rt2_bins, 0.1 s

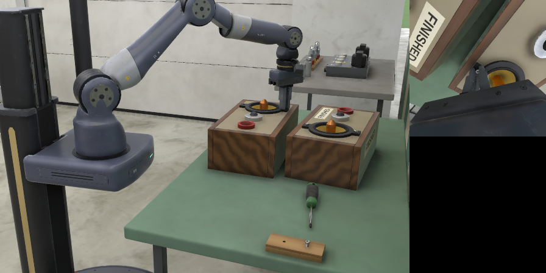R 540 390 151, 0 0 -100, -67 -74 0, 9. Base. Camera 674 -1136 575, -24 91 -33, 97 26 0

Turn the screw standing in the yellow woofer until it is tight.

0 128 128 128 128 128 85 254 128 128 128
